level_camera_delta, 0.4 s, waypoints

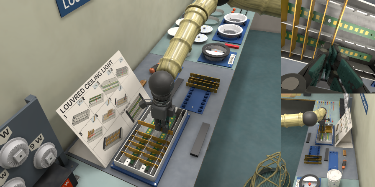R 30 734 619, 0 100 0, 45 0 89, 1. Camera 812, -5 66 75, 100 8 0

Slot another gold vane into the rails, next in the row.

R500528500500500500499
